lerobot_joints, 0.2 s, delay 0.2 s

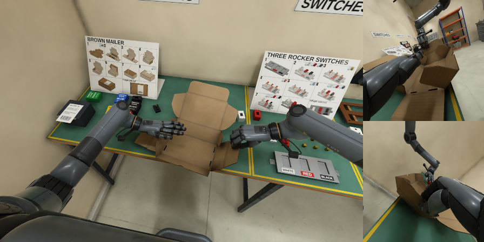R joints 37 64 -55 94 133 -54 -86, 490 -145 927, -2 39 -92, -2 92 39, 0, tips 18 39 123, 24 55 122, 6 51 120, -13 45 115. L joints 13 31 -13 81 99 -77 -70, 494 152 866, -14 -50 -85, -27 85 -46, 28, tips 58 -103 74, 33 -143 97, 6 -153 102, -22 -144 97. Torso joints 766. Base. Head 10 52. Camera 124 13 1514, 61 11 -79, 17 -98 0
{"right_j1.pos": 37.3, "right_j2.pos": 63.6, "right_j3.pos": -54.7, "right_j4.pos": 94.4, "right_j5.pos": 133.2, "right_j6.pos": -53.6, "right_j7.pos": -85.7, "right_grip.pos": 0, "right_thumb_x.pos": 17.7, "right_thumb_y.pos": 39.4, "right_thumb_z.pos": 122.9, "right_index_x.pos": 24.2, "right_index_y.pos": 54.7, "right_index_z.pos": 122.0, "right_middle_x.pos": 5.6, "right_middle_y.pos": 51.4, "right_middle_z.pos": 119.9, "right_ring_x.pos": -12.5, "right_ring_y.pos": 45.3, "right_ring_z.pos": 114.5, "left_j1.pos": 13.5, "left_j2.pos": 30.6, "left_j3.pos": -13.1, "left_j4.pos": 80.7, "left_j5.pos": 98.5, "left_j6.pos": -76.9, "left_j7.pos": -69.9, "left_grip.pos": 29, "left_thumb_x.pos": 57.7, "left_thumb_y.pos": -103.1, "left_thumb_z.pos": 73.6, "left_index_x.pos": 33.4, "left_index_y.pos": -143.1, "left_index_z.pos": 96.5, "left_middle_x.pos": 5.6, "left_middle_y.pos": -152.7, "left_middle_z.pos": 101.7, "left_ring_x.pos": -21.8, "left_ring_y.pos": -143.7, "left_ring_z.pos": 96.7, "t1.pos": 766.3, "forward.pos": 0.0, "left.pos": 0.0, "turn_left.pos": 0.0, "pan.pos": 10.0, "tilt.pos": 51.9}

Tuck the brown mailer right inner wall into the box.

{"right_j1.pos": 37.3, "right_j2.pos": 63.5, "right_j3.pos": -54.8, "right_j4.pos": 94.4, "right_j5.pos": 133.1, "right_j6.pos": -53.6, "right_j7.pos": -85.6, "right_grip.pos": 0, "right_thumb_x.pos": 19.0, "right_thumb_y.pos": 65.3, "right_thumb_z.pos": 110.7, "right_index_x.pos": 23.2, "right_index_y.pos": 43.8, "right_index_z.pos": 117.2, "right_middle_x.pos": 5.6, "right_middle_y.pos": 43.0, "right_middle_z.pos": 115.1, "right_ring_x.pos": -11.7, "right_ring_y.pos": 39.6, "right_ring_z.pos": 111.6, "left_j1.pos": 9.8, "left_j2.pos": 36.5, "left_j3.pos": -19.9, "left_j4.pos": 97.3, "left_j5.pos": 82.7, "left_j6.pos": -69.9, "left_j7.pos": -46.8, "left_grip.pos": 29, "left_thumb_x.pos": 58.3, "left_thumb_y.pos": -103.2, "left_thumb_z.pos": 73.7, "left_index_x.pos": 33.2, "left_index_y.pos": -143.2, "left_index_z.pos": 96.6, "left_middle_x.pos": 5.6, "left_middle_y.pos": -152.9, "left_middle_z.pos": 101.6, "left_ring_x.pos": -21.9, "left_ring_y.pos": -144.4, "left_ring_z.pos": 97.1, "t1.pos": 766.3, "forward.pos": 0.0, "left.pos": 0.0, "turn_left.pos": 0.0, "pan.pos": 10.0, "tilt.pos": 51.9}
